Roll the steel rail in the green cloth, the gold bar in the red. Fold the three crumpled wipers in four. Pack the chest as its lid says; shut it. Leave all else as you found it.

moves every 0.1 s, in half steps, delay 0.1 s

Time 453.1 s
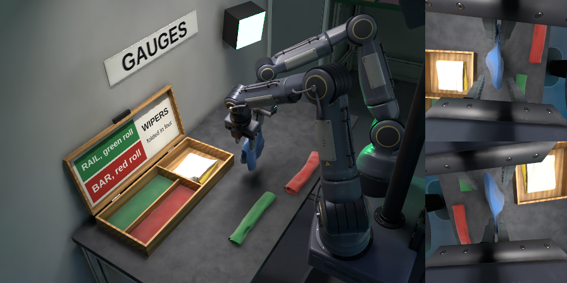C539 R528718537486599492421494561006e610633546 L517721521510596525580507440048e564628460

L503506501510500493500
L504510500508500494500
L506514504508500494500
L506516504507500496500
L505516502505500497500e493504508
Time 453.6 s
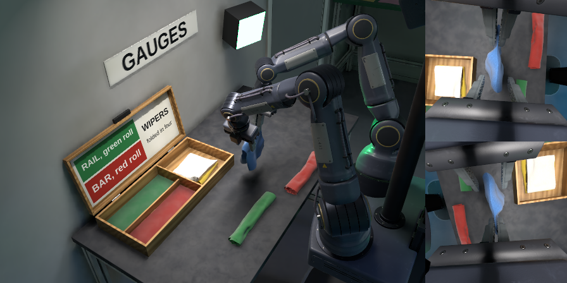C539 R528718537486599492421494561006e610633546 L518723522517592534581507441048e559628458

L503508501504500498500
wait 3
L502498499500500500492
hold
L501500497
hold
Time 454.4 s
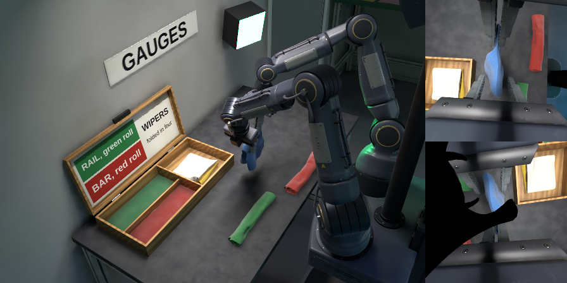C539 R528718537486599492421494561006e610632546 L518725523518591537580507441048e558629458

hold
hold
L502498499500500500492
hold
hold
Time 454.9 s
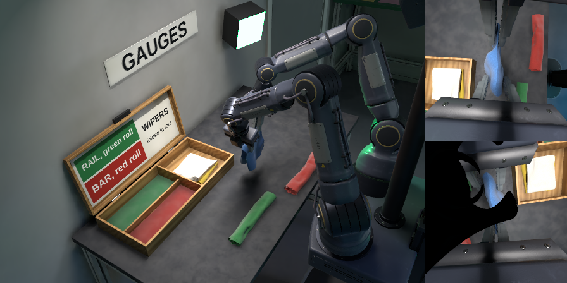C539 R528718537486599492421494561006e610632546 L518726522519591536580507441032e558629458

hold
L502498499500500500492
hold
hold
hold
L501500497500500500490
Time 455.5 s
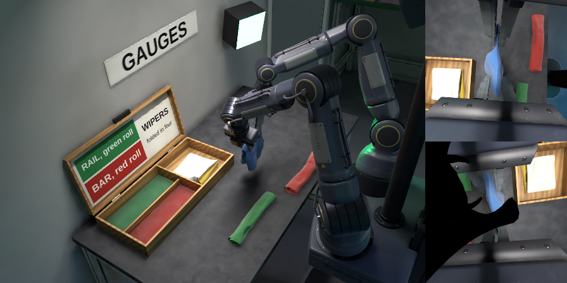C539 R528718537486599492421494561006e610632546 L519725523519591536580507441024e558629459

L499500498500500500490
hold
L502498499
L502498499501500502493
hold
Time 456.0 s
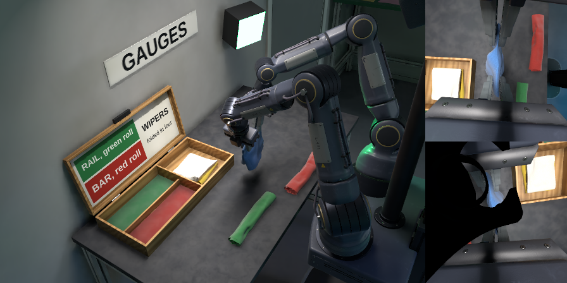C539 R528718537486599492421494561006e610632546 L518726523519591536580507441014e558629459

hold
hold
hold
hold
hold
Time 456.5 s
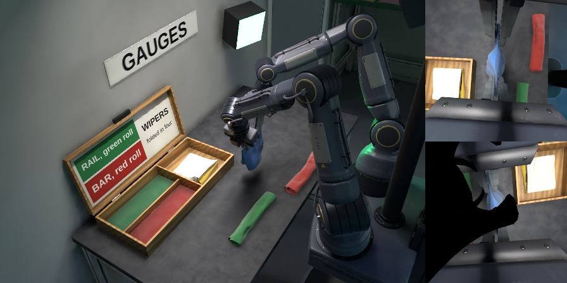C539 R528718537486599492421494561006e610632546 L518726523518591537580508441007e558629459

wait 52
L501496497496500502500
L500492496494500505500
L498490496490500507500
L498488496488500508500
L500488496489498510500
L500488496487498511500
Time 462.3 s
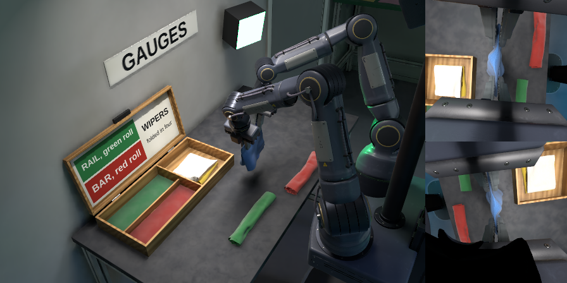C539 R528718537486599492421494561006e610632546 L518724522514594530580507440007e561629460

L500488496487500511500
L498488496488500508500
L497490495488498508500
L498490496490498507500
L501494497496500504500
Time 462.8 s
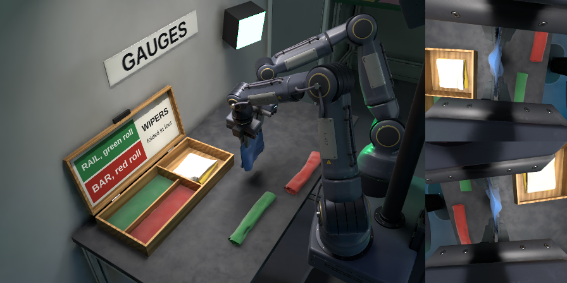C539 R528718537486599492421494561006e610632546 L517721521505598520580508441007e567629463

hold
hold
hold
hold
hold
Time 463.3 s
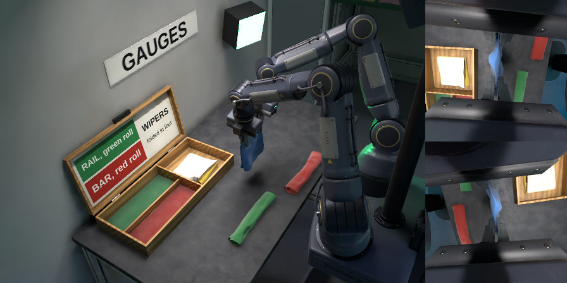C539 R528718537486599492421494561006e610632546 L517721521503598518580508440007e568629463

hold
hold
hold
hold
R485496501501500502500 L486496498501500502500
R468492503503500505500 L467492501503500505500
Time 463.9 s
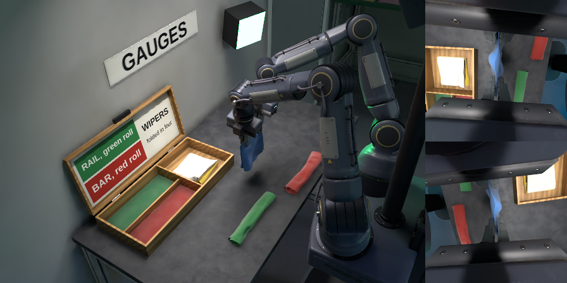C539 R528718537486599492421494561006e610632546 L517721521503598518580508440007e568629463

R454490503505500506500 L454490503504500507500e486508512
R451488504506502508500 L451488504506500508500e484510513
R445490507506502508500 L446488509506498508500
R442490509506500508500 L443490511506498508500
R440492510506500508500 L440492510506498508500
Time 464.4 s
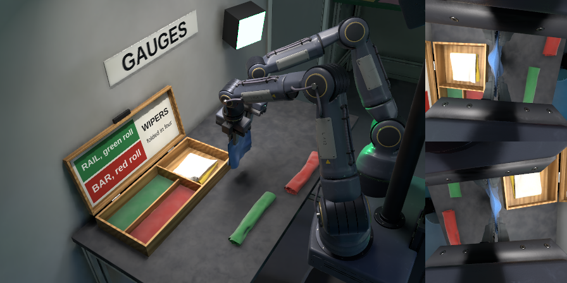C539 R518716539481598496422488561006e603635545 L507719522499598521579514441007e564631465

R444492513505502511500 L441492512507500510500
R444494513505502511500 L443492515507500510500
R445496514507500510500 L445496514505498511500
R444498517507500510500 L444498517505498511500e472520521
R445498519507500510500 L445498519507500510500e472522521
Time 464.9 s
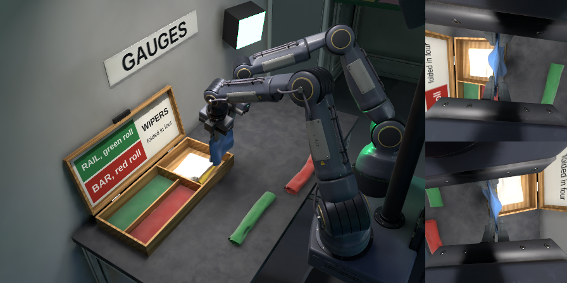C539 R500714543473596501423478560006e593640544 L489717527489596526578524443007e556635468

R445500521507502510500 L443500520507500510500
R444500521507502510500 L441500521507498510500
R442500522505502511500 L443500524507498510500
R443500524506500513500 L441500525507500510500
R445502525508500512500 L444502526507500510500
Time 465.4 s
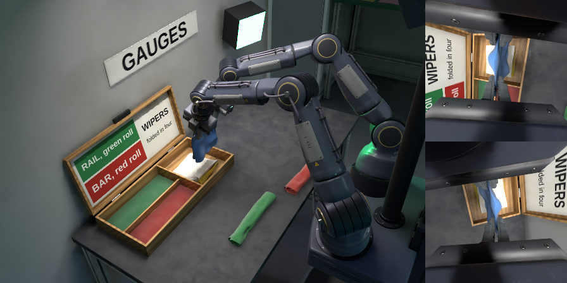C539 R485715549465593507426468560006e583646543 L473717533481593532576534445007e548641473

R446504527507500510500 L446502527507498510500
R447508529506502508500 L447508529507498510500e468540525
R449512532506502508500 L449512532506500508500
R451520531504500509500 L451520531506500508500
R454526530504500509500 L454524530506498508500
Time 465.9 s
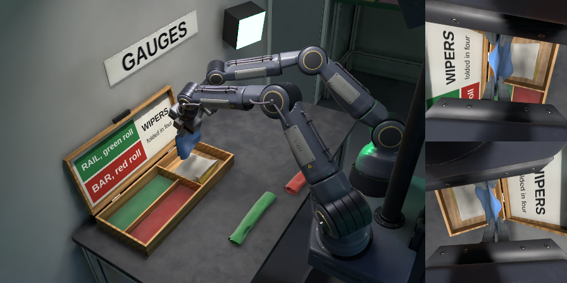C539 R470717557458590513430459558005e573656542 L459719541474589537574543448006e539650478

R469528522504500509500 L466526521506498508500
R480526514505500506500 L480526514504500507500
R488526508505502506500 L488526508503500505500
R493524504 L493524504504500504500
R499516503 L498516501
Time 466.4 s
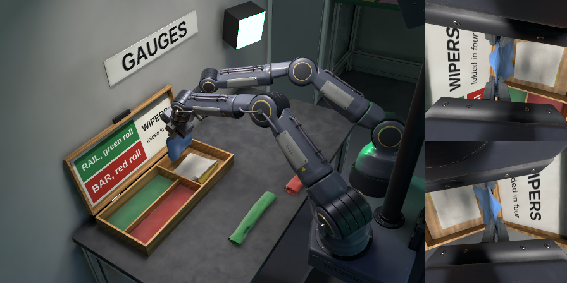C539 R461725562452586516433452556005e567664542 L450727547468586540571549450006e533659481

R501504502501500502500 L500504500501500502500
L502498499
hold
hold
hold
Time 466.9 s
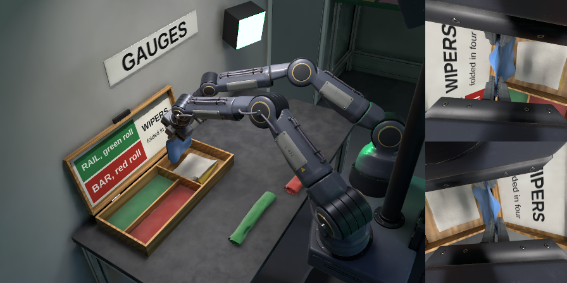C539 R461727563451586517433451556005e567665542 L449729547467585541571551451006e532659481

R504498498
hold
R504496498
hold
R504498498
